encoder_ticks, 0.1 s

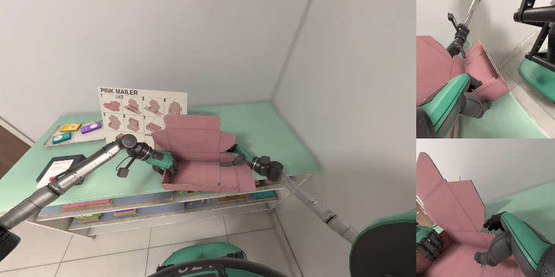R joints 2 37 -21 91 128 -27 -32, 480 -132 55, 13 92 -38, 98 -6 19, 64, tips 15 8 124, 21 87 126, 4 87 125, -13 97 122, -28 98 106. L joints 43 41 -55 89 88 -68 -68, 439 115 23, 0 0 -100, 12 99 0, 4, tips 16 -40 122, 21 -58 124, 5 -60 123, -12 -61 120, -27 -62 109. Torso joints 279. Base. Head -8 42. Camera 121 -12 573, 67 -10 -73, -14 -99 1
2074,2469,1814,3085,3502,1740,1678,64,15,8,124,21,87,126,4,87,125,-13,97,122,-28,98,106,2538,2517,1419,3059,3045,1272,1277,4,16,-40,122,21,-58,124,5,-60,123,-12,-61,120,-27,-62,109,279,0,0,2048,1957,2525

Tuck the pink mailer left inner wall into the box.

2069,2544,1789,3119,3529,1775,1808,75,15,1,124,21,92,126,4,91,125,-13,101,121,-28,101,105,2539,2519,1420,3063,3044,1271,1280,0,16,-67,109,20,-41,117,5,-53,120,-12,-60,120,-27,-60,109,278,0,0,2048,1957,2525
